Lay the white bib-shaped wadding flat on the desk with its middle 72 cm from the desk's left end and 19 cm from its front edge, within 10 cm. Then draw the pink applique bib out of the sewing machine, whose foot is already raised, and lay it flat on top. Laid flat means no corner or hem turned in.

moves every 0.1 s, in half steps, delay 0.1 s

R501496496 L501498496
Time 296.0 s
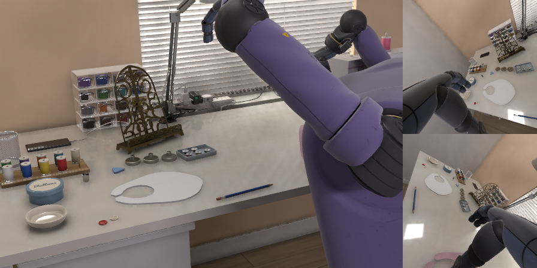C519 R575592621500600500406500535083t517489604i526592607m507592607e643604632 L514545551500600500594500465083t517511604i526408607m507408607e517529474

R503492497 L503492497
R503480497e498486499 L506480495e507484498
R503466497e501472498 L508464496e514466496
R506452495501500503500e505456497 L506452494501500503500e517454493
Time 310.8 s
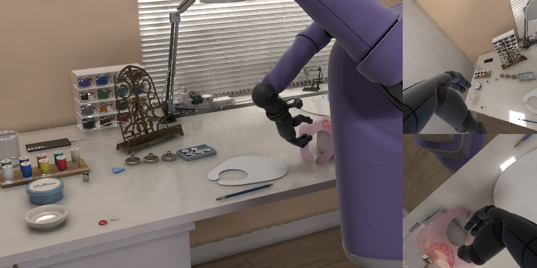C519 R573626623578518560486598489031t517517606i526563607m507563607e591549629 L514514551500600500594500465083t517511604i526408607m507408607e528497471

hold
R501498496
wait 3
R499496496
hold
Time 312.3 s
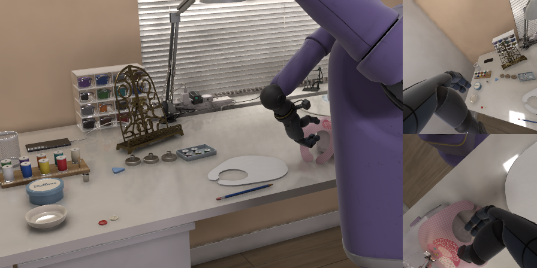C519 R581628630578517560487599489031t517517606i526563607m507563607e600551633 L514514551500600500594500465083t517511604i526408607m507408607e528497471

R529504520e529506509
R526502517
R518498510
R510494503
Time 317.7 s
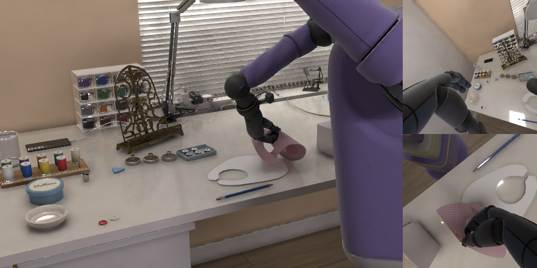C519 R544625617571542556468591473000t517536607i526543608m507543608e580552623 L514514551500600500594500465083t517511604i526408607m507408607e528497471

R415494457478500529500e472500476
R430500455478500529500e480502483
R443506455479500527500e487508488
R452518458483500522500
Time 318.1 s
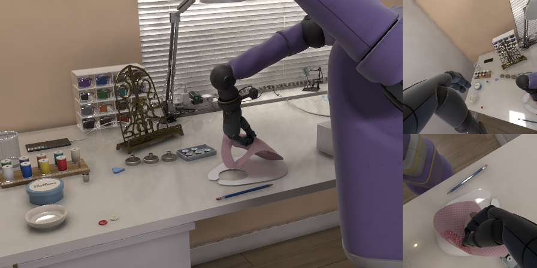C519 R527626607560564548450577460000t517536607i526543608m507543608e576553619 L514514551500600500594500465083t517511604i526408607m507408607e528497471

R454526460488500517500
R459534464
R467538471500500500500
R481532481506500494500
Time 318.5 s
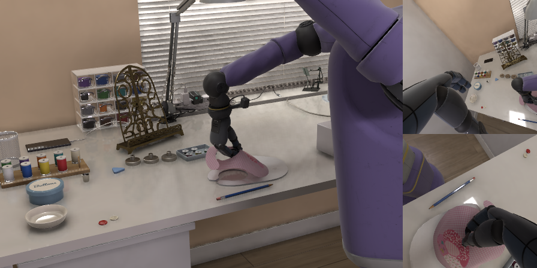C519 R518634600556570544445571456000t517536607i526543608m507543608e570559613 L514514551500600500594500465083t517511604i526408607m507408607e528497471

R492522491510500488500
R497516495513498485500
R501516496513498485500
R504512501512500487500
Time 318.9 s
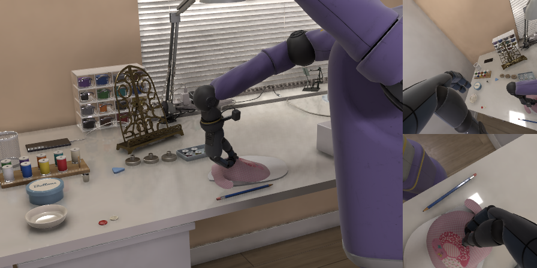C519 R517639599562561550453580462000t517536607i526543608m507543608e564563604 L514514551500600500594500465083t517511604i526408607m507408607e528497471

R507508504512500487500
R513506506511500485500
R517504507511500487500
R516502509512500487500
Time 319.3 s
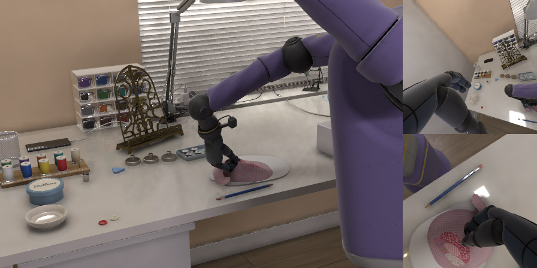C519 R519640601568550554462587469000t517536607i526543608m507543608e561566598 L514514551500600500594500465083t517511604i526408607m507408607e528497471

R517502512512500487500
R516500509510500488500
R513500506507500492500
hold
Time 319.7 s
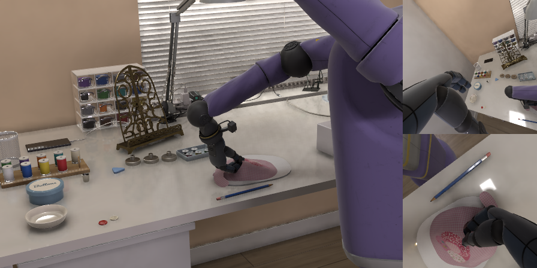C519 R522641603572540557469592475000t517536607i526543608m507543608e560568595 L514514551500600500594500465083t517511604i526408607m507408607e528497471

hold
hold
R503496499
hold
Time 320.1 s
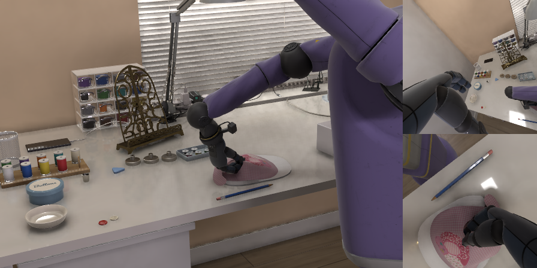C519 R522641603572539558470592475000t517536607i526543608m507543608e560568595 L514514551500600500594500465083t517511604i526408607m507408607e528497471

R504496501
hold
hold
hold
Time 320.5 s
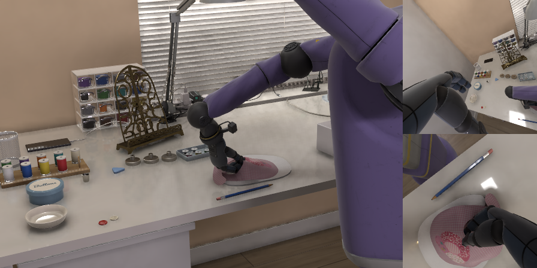C519 R522641604572539558469592475000t517536607i526543608m507543608e560568595 L514514551500600500594500465083t517511604i526408607m507408607e528497471

hold
hold
hold
hold
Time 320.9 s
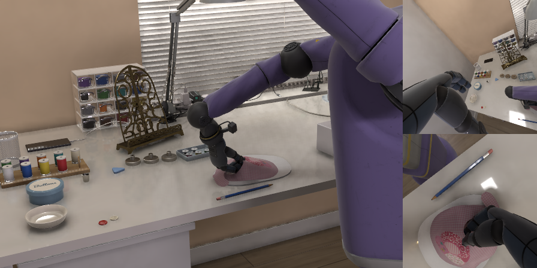C519 R522641604572539558469592475000t517536607i526543608m507543608e560568595 L514514551500600500594500465083t517511604i526408607m507408607e528497471

hold
hold
hold
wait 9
R515498505
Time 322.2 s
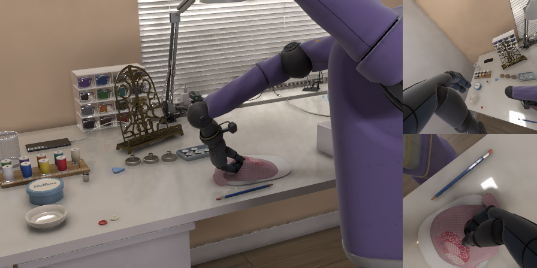C519 R522641604572539558469592475000t517536607i526543608m507543608e560568595 L514514551500600500594500465083t517511604i526408607m507408607e528497471

R526500510497500501500
R527504515496500507500
R522506511493500510500e520488538
R515506507490500512500
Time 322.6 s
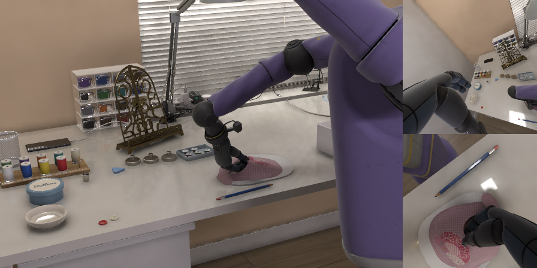C519 R526642606570543557467590473000t517536607i526543608m507543608e565566604 L514514551500600500594500465083t517511604i526408607m507408607e528497471

R510504503490500512500
R506502500491500510500
R504500499493500510500
R503500499492500512500
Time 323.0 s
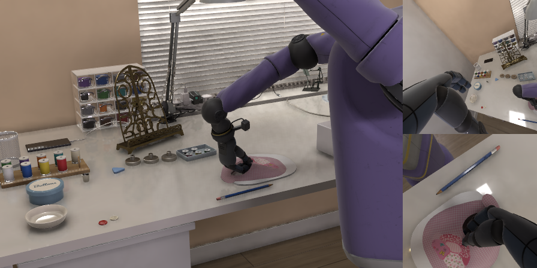C519 R528644607567552554460585467000t517536607i526543608m507543608e569564609 L514514551500600500594500465083t517511604i526408607m507408607e528497471

R504500499492500512500
R504502499491500510500
R504500499491500510500
R503500499493500510500
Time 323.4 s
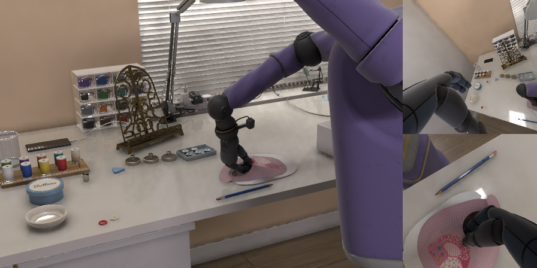C519 R528645607562561550453580462000t517536607i526543608m507543608e573564614 L514514551500600500594500465083t517511604i526408607m507408607e528497471

R502500501495500509500
R503500499496500505500
R503498499
hold
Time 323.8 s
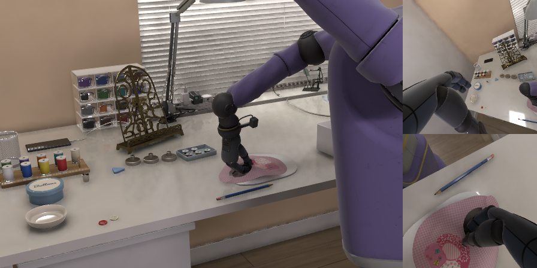C519 R528646607558566548449575459000t517536607i526543608m507543608e575564616 L514514551500600500594500465083t517511604i526408607m507408607e528497471

hold
hold
hold
hold
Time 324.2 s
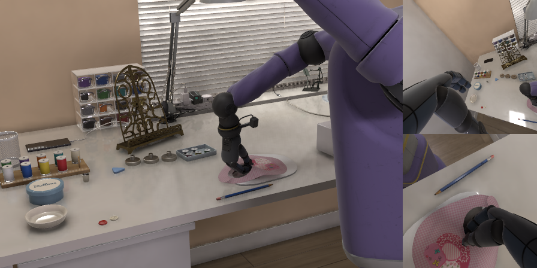C519 R528646607559566548449575459000t517536607i526543608m507543608e575564616 L514514551500600500594500465083t517511604i526408607m507408607e528497471

hold
hold
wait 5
R501494496503500497500
R501492496507500492500
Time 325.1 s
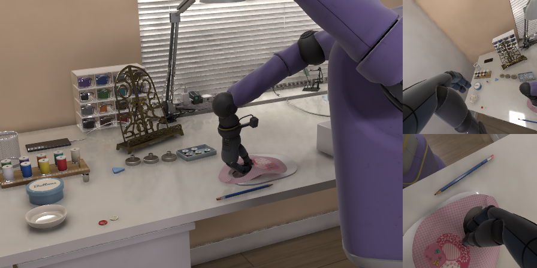C519 R528646607559565548449576459000t517536607i526543608m507543608e574563615 L514514551500600500594500465083t517511604i526408607m507408607e528497471

R501492496510500488500
R501490496511500487500
R501490496511500487500
R501490496511500487500
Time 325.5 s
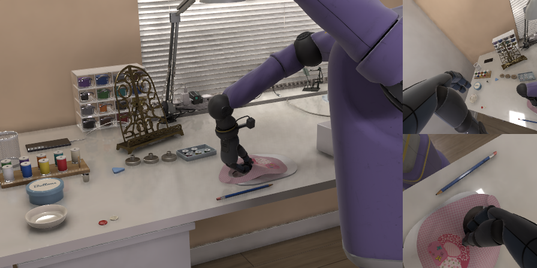C519 R528644607564556552456583464000t517536607i526543608m507543608e570564611 L514514551500600500594500465083t517511604i526408607m507408607e528497471

R501490496511500487500
R501490496512498487500m500485491
R503490497512498487500
R505490497511498487500
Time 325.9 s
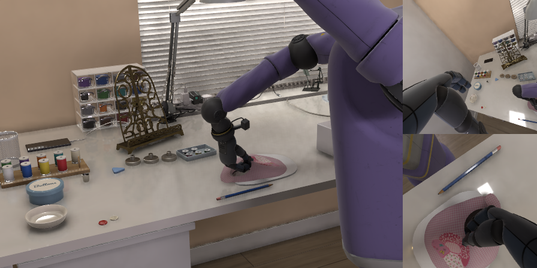C519 R528642607569545557465589471000t517536607i526543608m507543608e566565605 L514514551500600500594500465083t517511604i526408607m507408607e528497471

R507490498510496488500
R511490499510494488500
R518492503509492492500
R525494508506490495500
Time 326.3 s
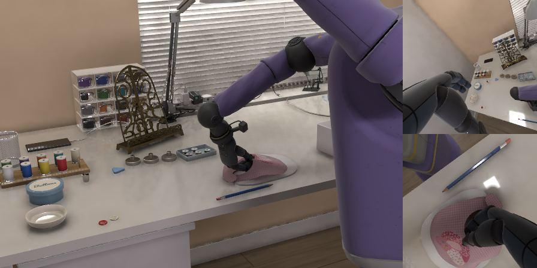C519 R530641607570535562474594476000t517536607i526543608m507543608e564565603 L514514551500600500594500465083t517511604i526408607m507408607e528497471

R527496513500488500500e514486523
R528500511497490503500e517484526
R519502506494494506500
R508502500491498510500
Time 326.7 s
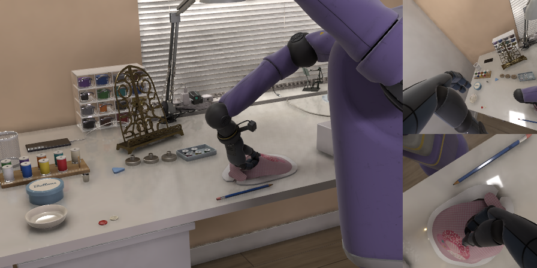C519 R535641610565536567475593474000t517536607i526543608m507543608e568562609 L514514551500600500594500465083t517511604i526408607m507408607e528497471

R501502498488500511500
R500502500491500510500
R503504499491500510500
R503502499491500510500
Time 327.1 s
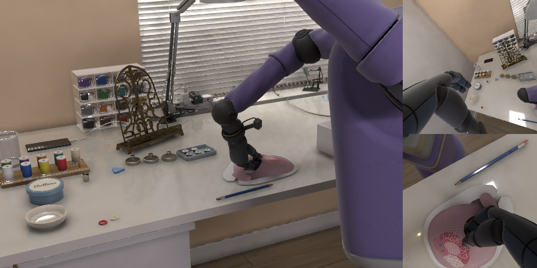C519 R535642610562545564469589467000t517536607i526543608m507543608e571562613 L514514551500600500594500465083t517511604i526408607m507408607e528497471

R504502499491500510500
R503502499491500510500
R503502499491500508500
R501500498491500508500
